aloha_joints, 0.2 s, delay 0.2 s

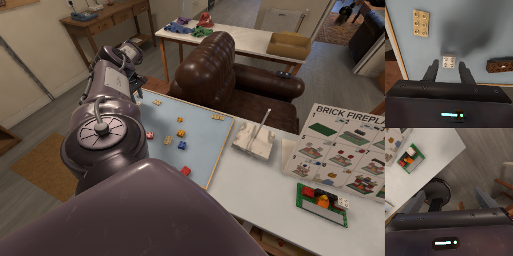R joints -23 141 32 101 -76 43 137, 473 -307 351, 3 -1 -100, -9 -100 1, 110. L joints 82 76 -129 24 -64 41 -16, 255 793 56, 0 0 -100, -90 -43 0, 45. Torso joints 768. Base. Head 54 50. Camera 99 64 634, 37 51 -77, 81 -59 0
[1.432, 1.326, -2.258, 0.417, -1.118, 0.715, -0.274, 0.41, -0.396, 2.464, 0.556, 1.755, -1.329, 0.750, 2.389, 1.00, 0.768, 0.000, 0.000, 0.000, 0.941, 0.881]

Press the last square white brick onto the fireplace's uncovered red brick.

[1.418, 1.325, -2.261, 0.413, -1.105, 0.729, -0.267, 0.41, -0.390, 2.465, 0.567, 1.769, -1.330, 0.748, 2.407, 1.00, 0.768, 0.000, -0.001, 0.000, 0.940, 0.880]
